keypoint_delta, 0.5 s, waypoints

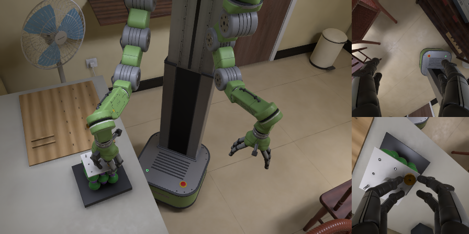R -178 1012 649, 0 100 0, 87 0 -49, 29, tips 18 -22 146, 18 22 147, -18 21 146, -18 -21 146. L 386 1006 719, 0 100 0, -93 0 37, 126, tips 18 74 147, 18 -74 147, -18 -74 147, -18 74 147. Base. Camera 1993, 6 74 67, 100 -8 0

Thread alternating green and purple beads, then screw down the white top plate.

R519500500498500447502500553t500499500i500500500m500501500r500499500 L499500500 B500500500
